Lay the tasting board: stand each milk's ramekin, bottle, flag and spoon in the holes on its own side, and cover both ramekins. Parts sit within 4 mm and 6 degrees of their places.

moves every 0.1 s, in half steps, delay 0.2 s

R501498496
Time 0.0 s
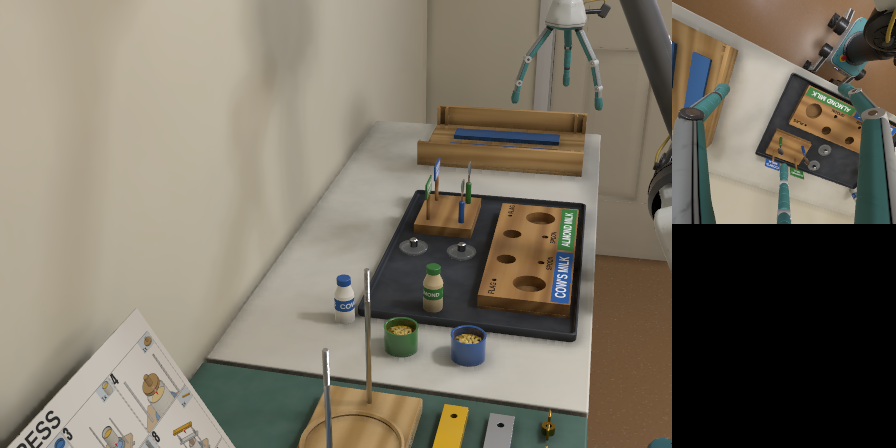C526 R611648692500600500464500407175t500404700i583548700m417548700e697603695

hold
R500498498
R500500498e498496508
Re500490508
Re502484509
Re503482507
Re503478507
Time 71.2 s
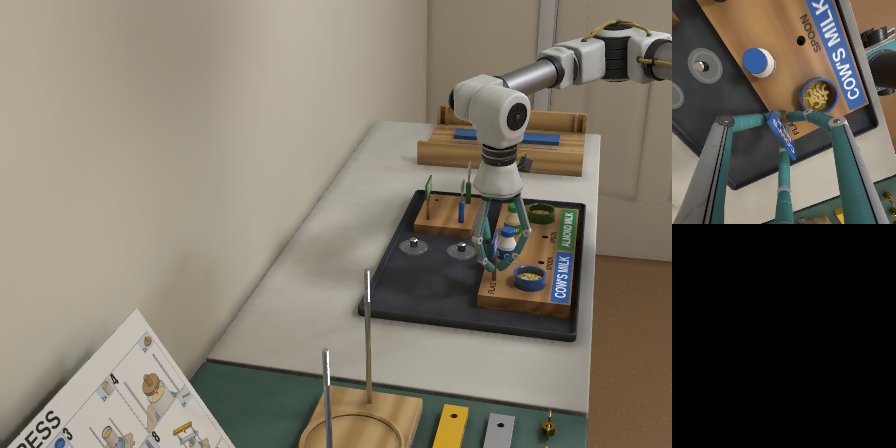C526 R564697600501600501524501403009t500488699i509506699m491506699e629616658

Rm492504500
Rt500498500
hold
hold
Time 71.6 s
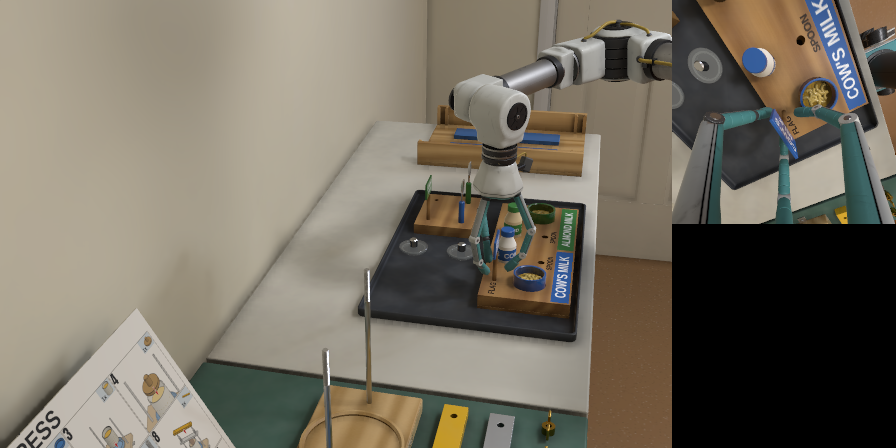C526 R564697599501600501524501403037t500475699i522512699m479512699e628616658

hold
hold
hold
hold
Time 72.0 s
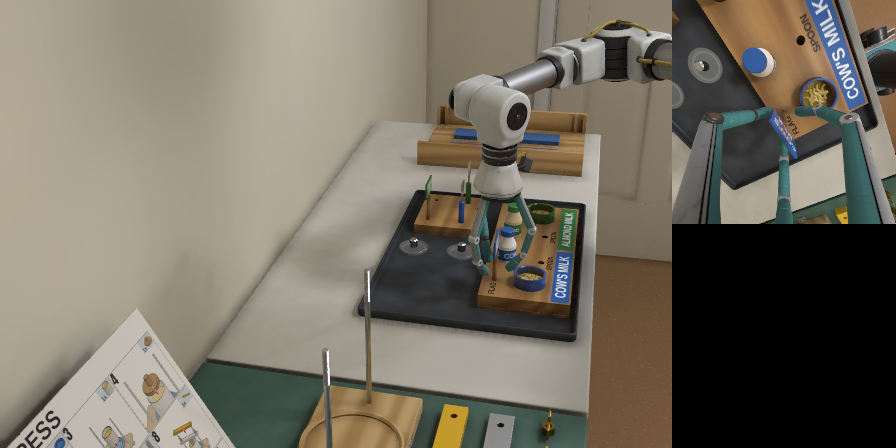C526 R564697599501600501524501403039t500474699i522513699m477513699e628616658

hold
hold
R502498498
hold
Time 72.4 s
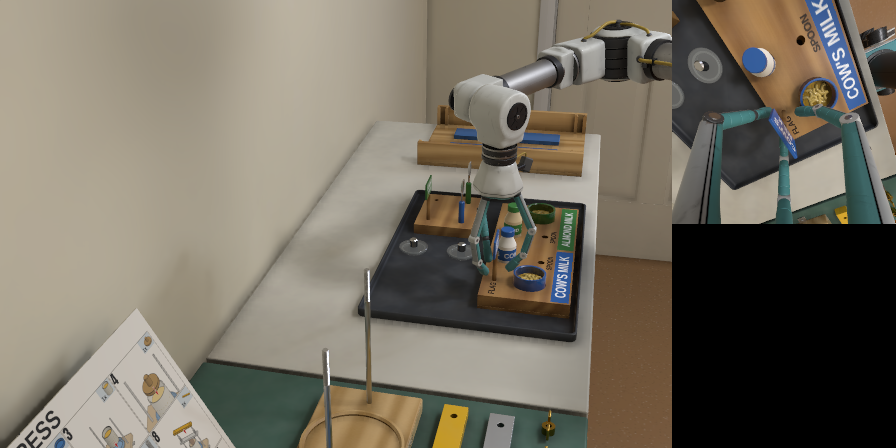C526 R564697599501600501524501403039t500474699i522513699m477513699e628616658

hold
R500462498
R500424498
R498384500
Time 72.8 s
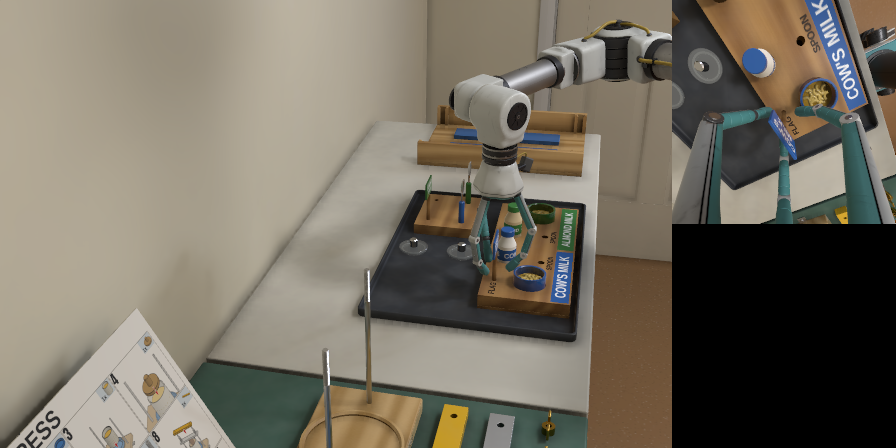C526 R564697600501600501524501403039t500474699i522513699m477513699e629616658

R499368506
R493366525
R484374550
R475396581
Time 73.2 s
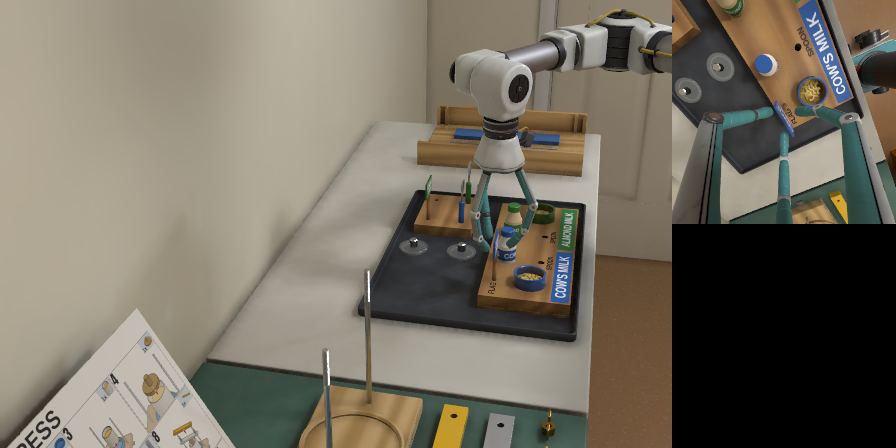C526 R563683600501600501524501403039t500474699i522513699m477513699e629611658

R466422605
R463450621e528482512
R459470630e523484509
R458484634
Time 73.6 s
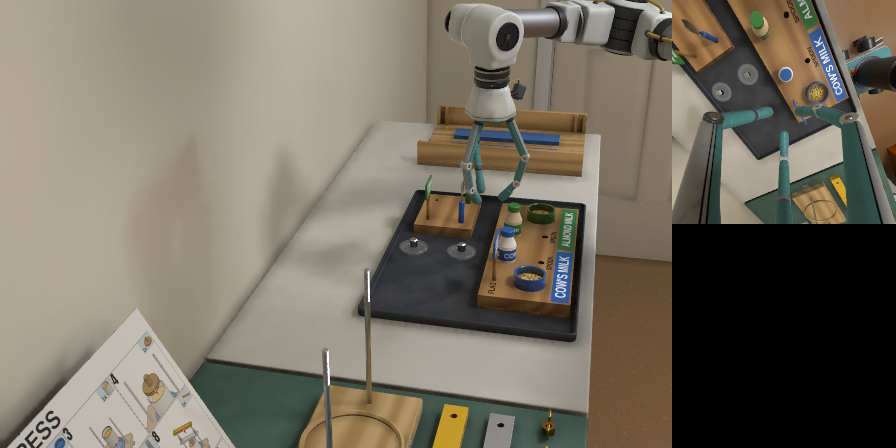C526 R560665611501600501524500403039t500474699i522513699m477513699e632604660

R458492636
R458500636
R458506636
R458514634
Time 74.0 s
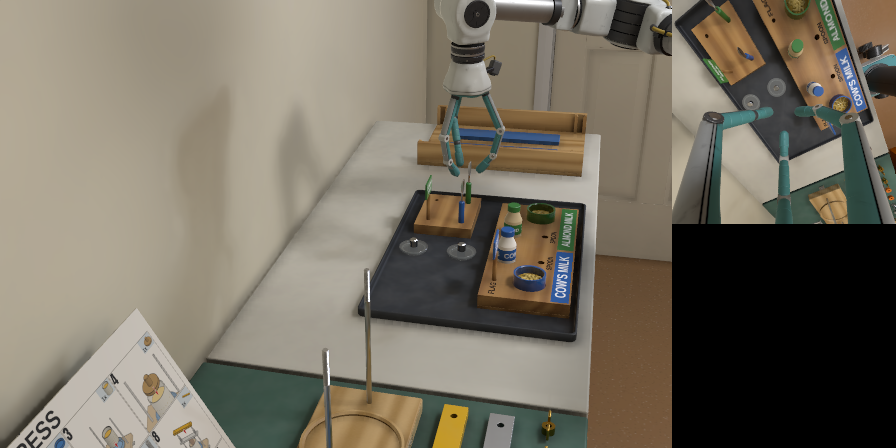C526 R552661633502600500524500403039t500474699i522513699m477513699e635602661

R459524628
R464540615502500502500
R472554598
R482564568
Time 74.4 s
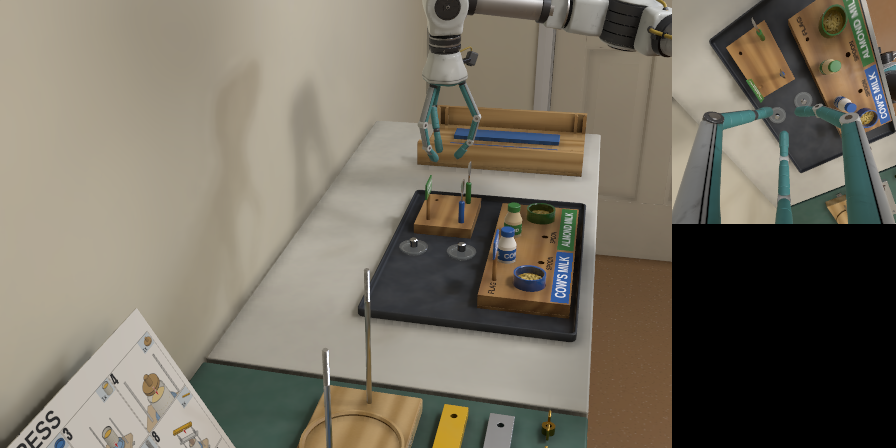C526 R545664655502600500524499403039t500474699i522513699m477513699e633603660

R490564539
R496548518
R499528504
R500512500
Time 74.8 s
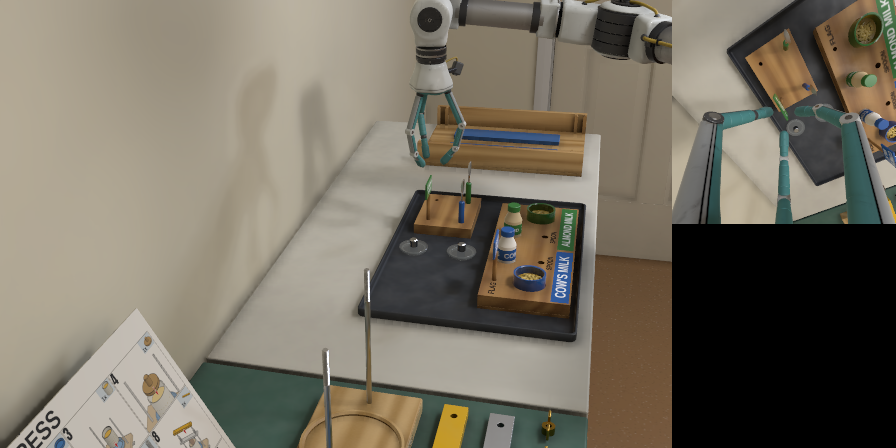C526 R541673668501600500524499403039t500474699i522513699m477513699e629607658

hold
R501500496
hold
hold
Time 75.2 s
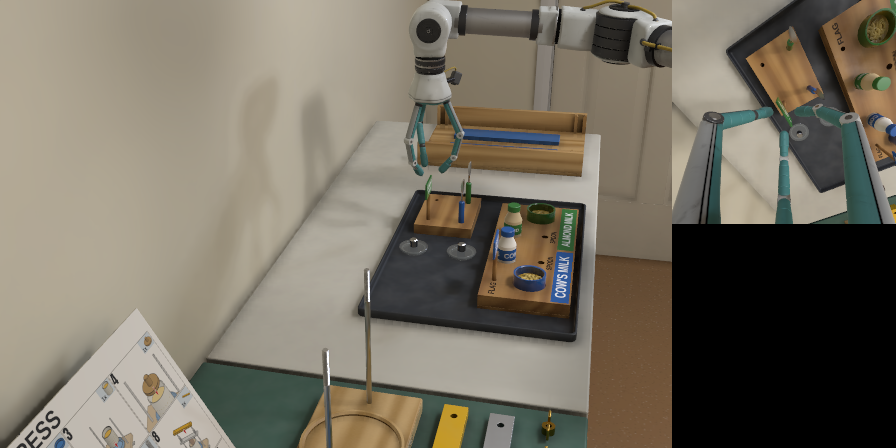C526 R541678669501600500524500403039t500474699i522513699m477513699e629608658

hold
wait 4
R503522496
R503550495
R503582495
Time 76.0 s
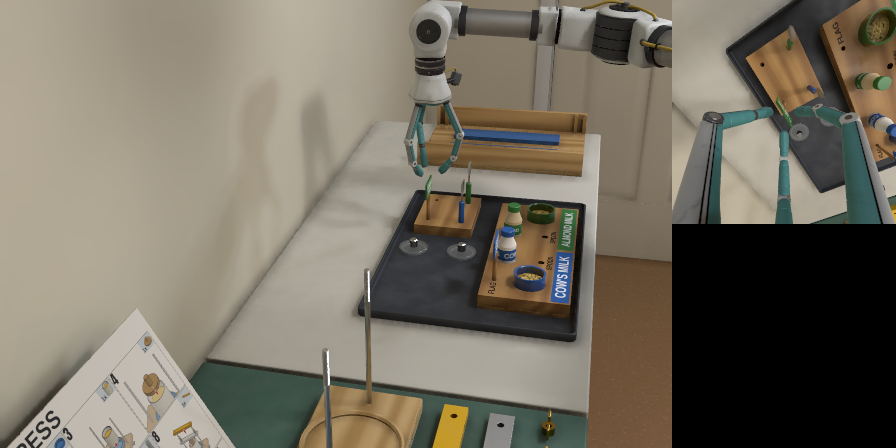C526 R540678669501600500524500403039t500474699i522513699m477513699e629608658

R501596496t500502500i498499500m502499500
R501588496t500508500i493496500m507496500
R503570496t500501500i499499500m501499500
R503542496t500505499i493496498m507496498
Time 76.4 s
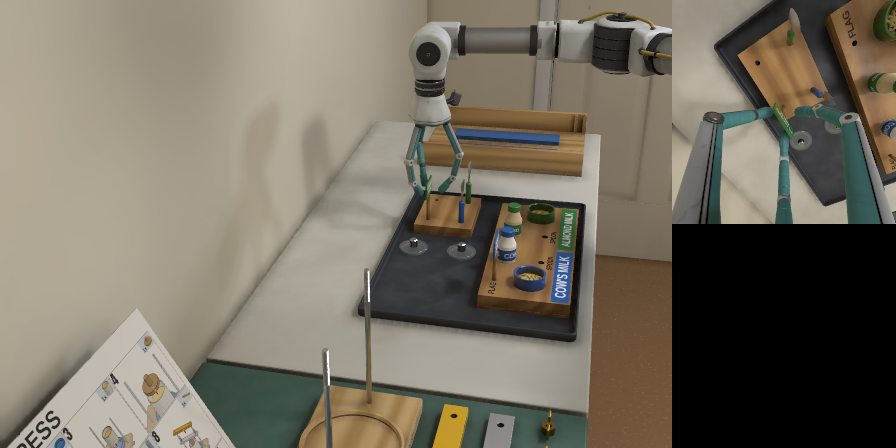C526 R541691669501600500524500403037t500475699i522512699m478513699e629613658

R502520498t500502500i498499500m501499500
Ri496498500m503498500
Rt500503501i498499501m502499501
Rt500504501i497498501m503498501
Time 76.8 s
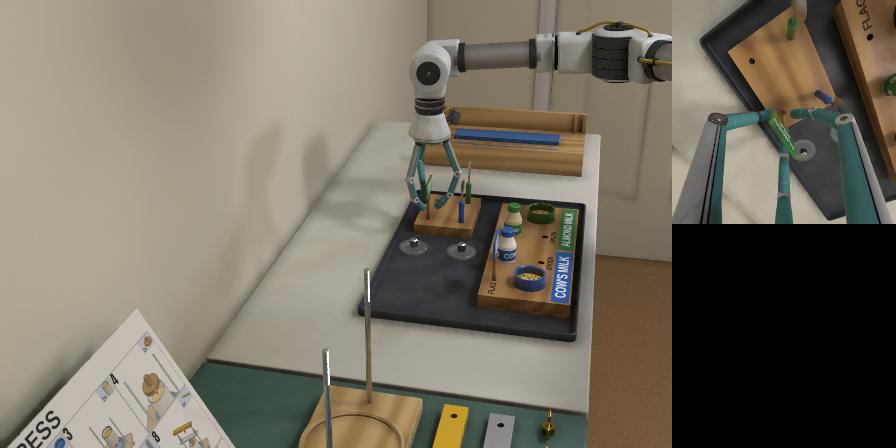C526 R541698669501600500524500403024t500481699i516509699m484509699e629617658

Rt500505500i496498500m503498500
Rt500501500i499500500m501500500
Rt500505498i494497498m506497498
Rt500501500i499500500m502499500
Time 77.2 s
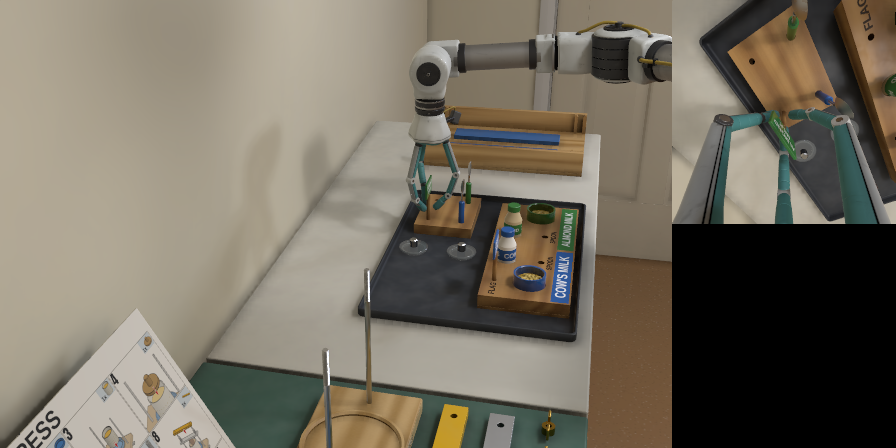C526 R541698669501600500524500403016t500486700i512507700m486508699e629617658

Rt500503499i497498499m503498499
Rt500504499i495497499m504498499
R501498496t500503501i497498501m502498501
Rt500502501m502499501
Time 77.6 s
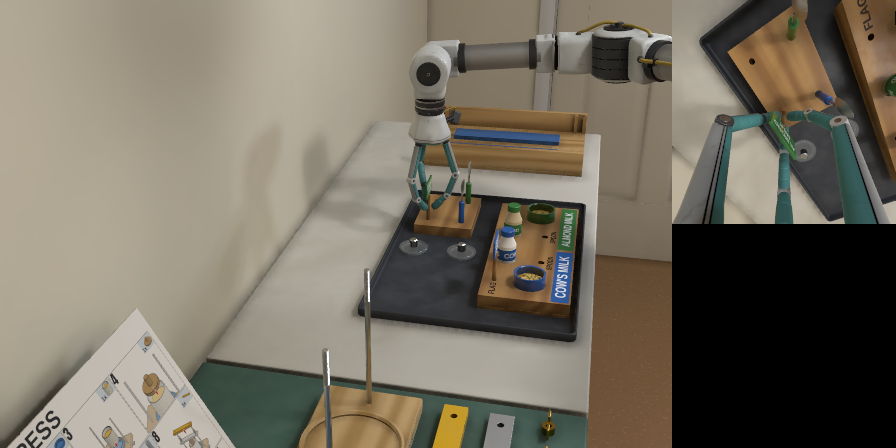C526 R541698669501600500524500403010t500488699i509506699m490506699e629617658

Rt500499500i499500500
Rt500503498i495497497m505497497
hold
Rt500505499i494496498m506496498
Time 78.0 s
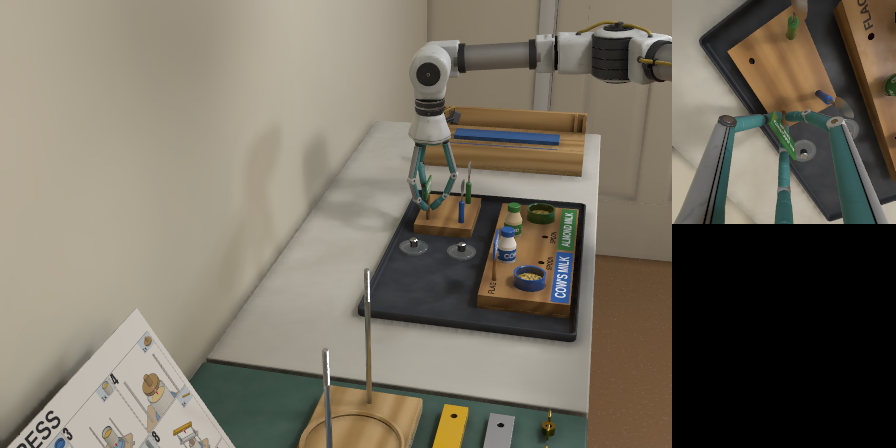C526 R541698669501600500524500403007t500490699i507504699m491505700e629617658

Rt500505499m506497499
hold
Ri494497498m506497498
hold
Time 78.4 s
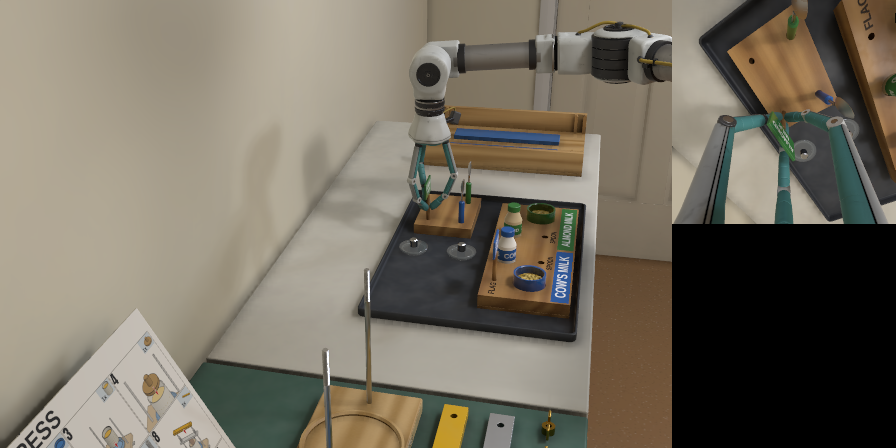C526 R541698669501600500524500403004t500491699i506503699m492505699e629617658

hold
R502474498t500508498i490495496m510494496
R502450498t500508497i489494495m511493495
R505414497t500508497
R511392496
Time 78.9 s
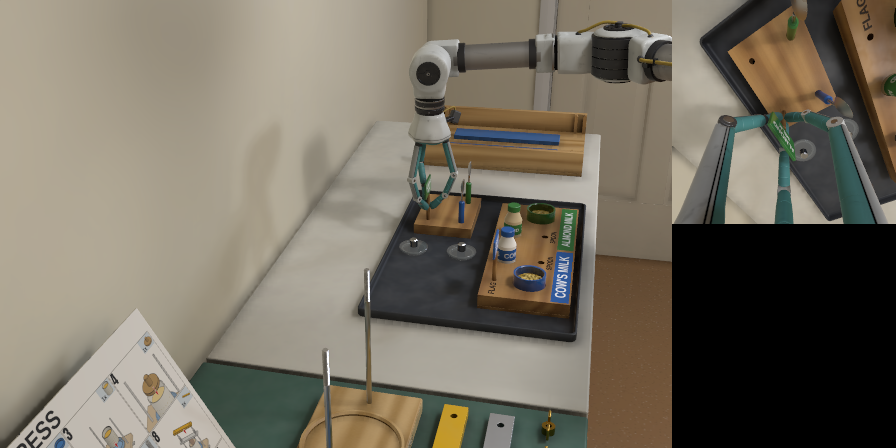C526 R541697669501600500524500403004t500492699i506504699m492505699e629617658

R522374494
R536372495i490494496
R559380492
R583398493
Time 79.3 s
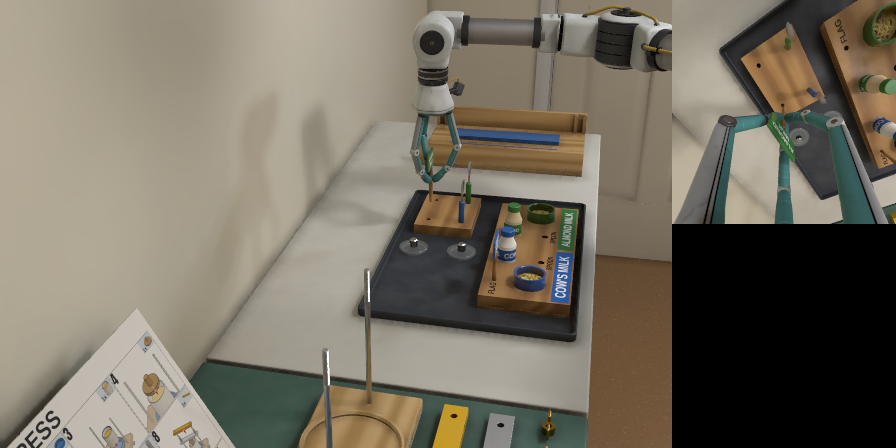C526 R542680669500600501524500403003t500492699i506504699m492505699e631611659

R606428491e595474534
R622458490
R626492491
R622516490
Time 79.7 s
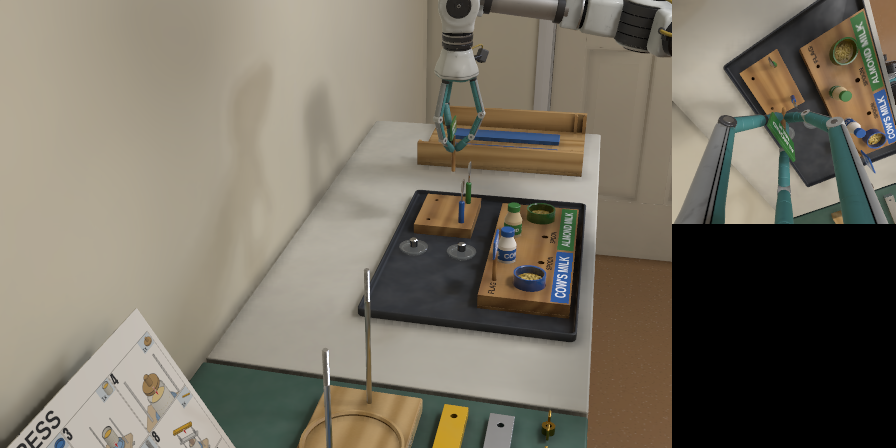C526 R555665668500600501524501403003t500492699i506503699m492505699e642605664

R608538492
R592556490
R571578492
R553594492
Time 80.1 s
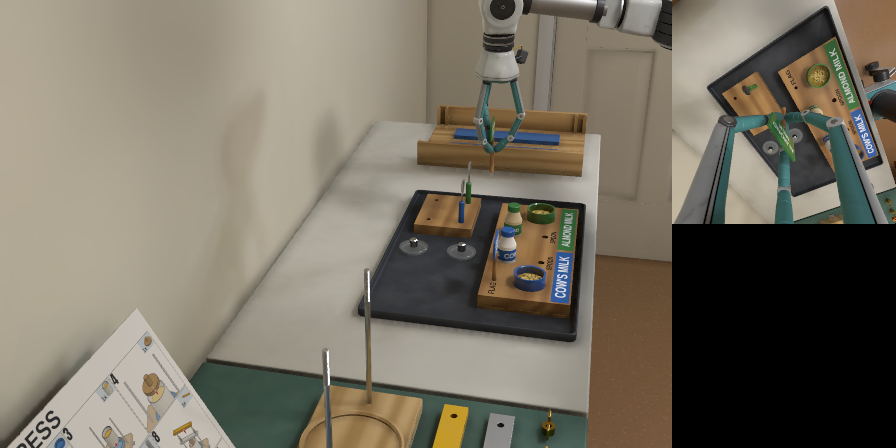C526 R575668668500600501524501403003t500492699i506503699m492505699e661606669

R534594495
R519582496
R509554498
R505530497
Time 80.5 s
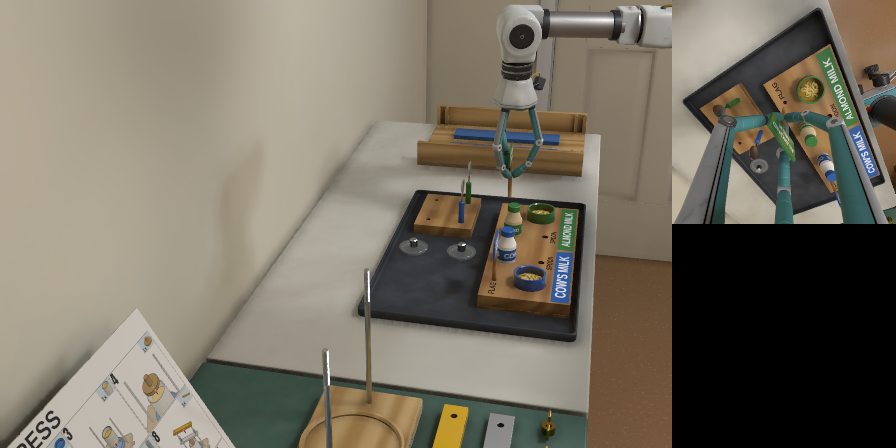C526 R583683667501600501524500403003t500492699i506503699m492505699e671610670

R500512498
R500504498
R500500498
hold
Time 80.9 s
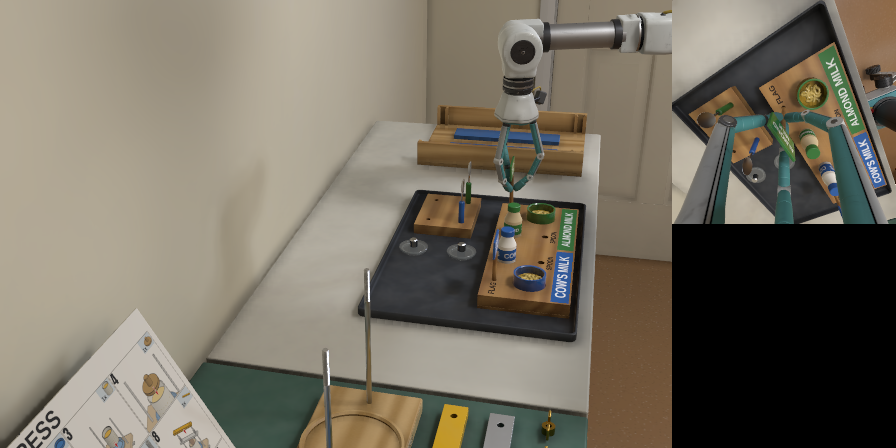C526 R584688667501600500524500403003t500492699i506503699m492505699e672612670

Rt500508497i489495496m511493495
hold
hold
R501500496
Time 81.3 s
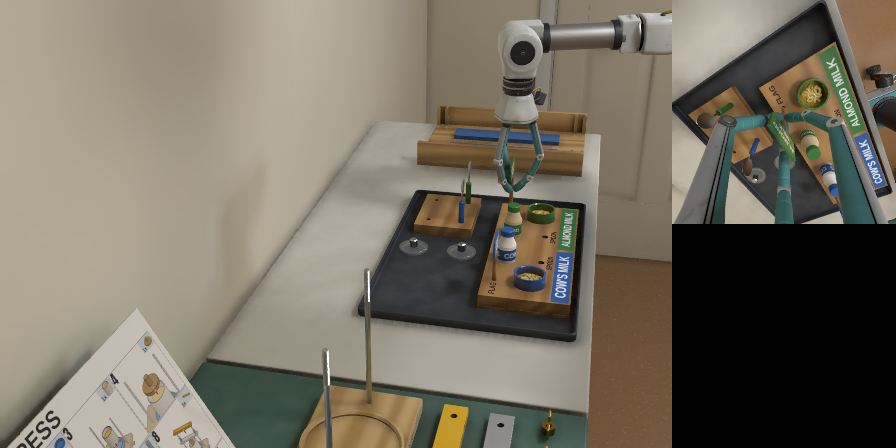C526 R584689667501600500524500403003t500492699i506504699m492505699e672613670

R499504496
R499508496
R499508496
R501508496
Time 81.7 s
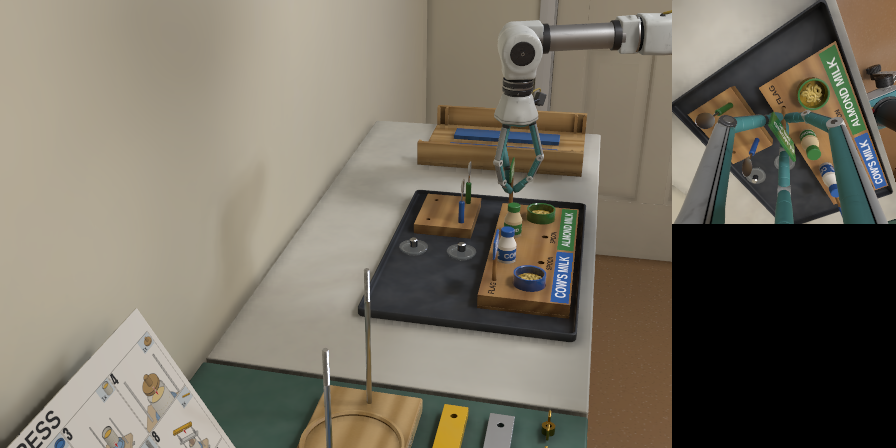C526 R583689667501600500524500403003t500492699i505504699m492505699e672613670

R501508496
R501508496
R501506496
R502506498500498502500
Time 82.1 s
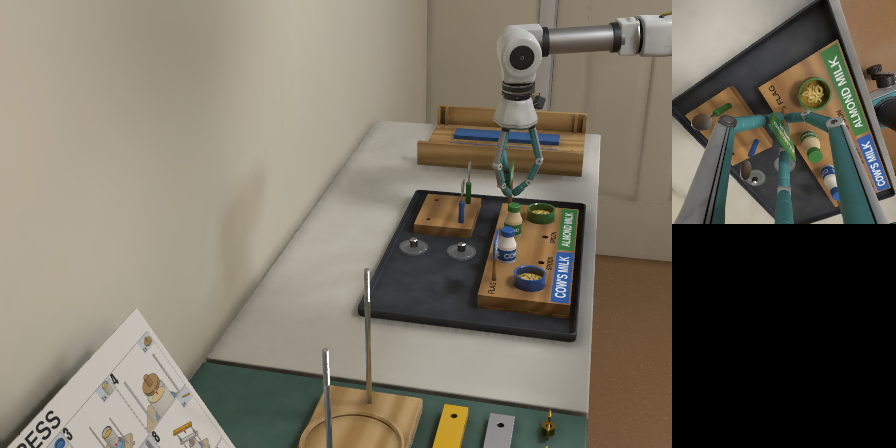C526 R583691667501600500524500403003t500492699i505504699m492505699e672613670

R504506499
R504508499499500504500
R504508499499500506500
R504510499
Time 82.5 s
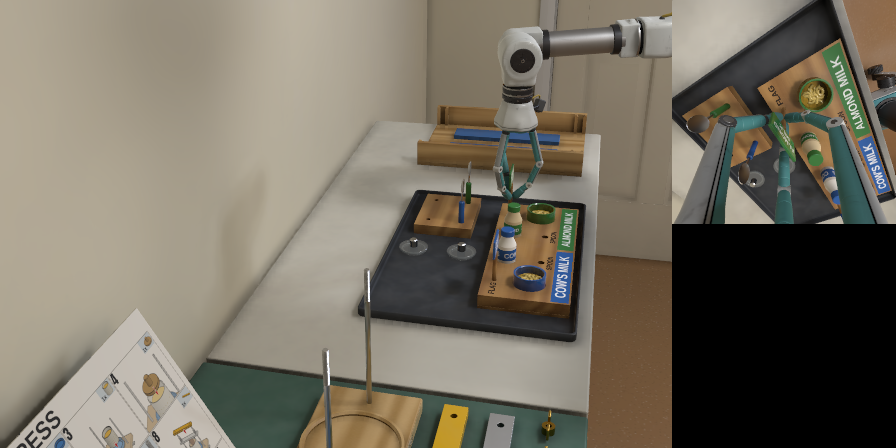C526 R583693667500600500525500403003t500492699i505504699m492505699e672614670

R504510499497500504500
R503510496497500504500
R503512496
R502510498
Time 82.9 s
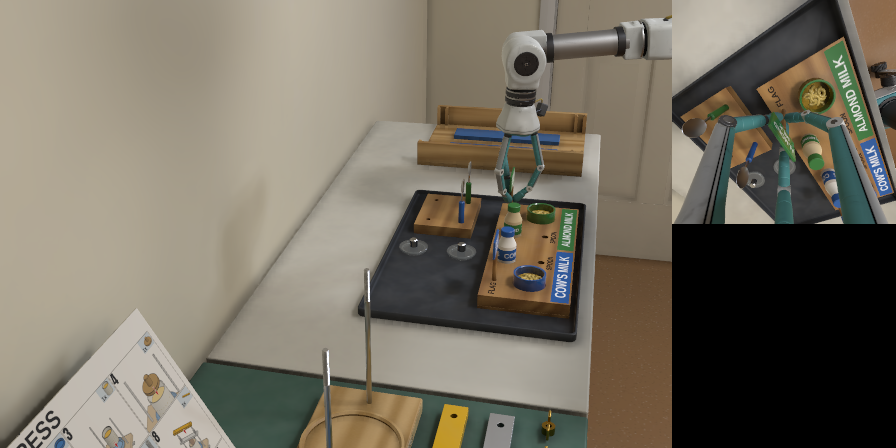C526 R584695667498600499525500403003t500492699i505504699m492505699e674614670

R500508498
R500504498t500504499i495497498m506497498
Rt500500501i500500501m500500501
Rt500499500i501500500m499500500
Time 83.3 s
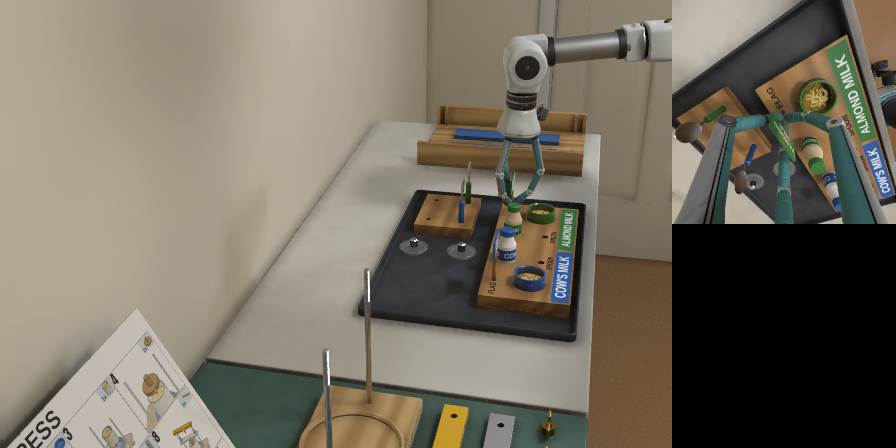C526 R584697667497600498525499403003t500492699i506504699m492505699e675615670

Rt500498500i501501500m499501500
Rt500498499i502501499m498501499
Rt500497500i502502500
R501498496t500491500i509505500m493504500
Rt500486500i513507500m488506500
